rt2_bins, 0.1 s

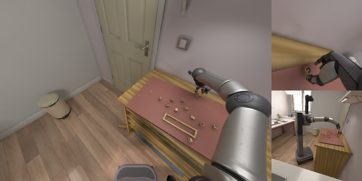R 575 -459 915, 0 0 -100, -1 -100 0, 22, tips 13 16 104, 13 63 105, 5 37 62, -8 34 55. Base. Head 0 48. Camera 130 -2 1431, 67 0 -74, 0 -100 0

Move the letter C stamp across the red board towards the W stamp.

0 129 128 124 128 128 128 236 128 128 128 128 127 128 128 128 128 128 128 128 128 128 128 128 128
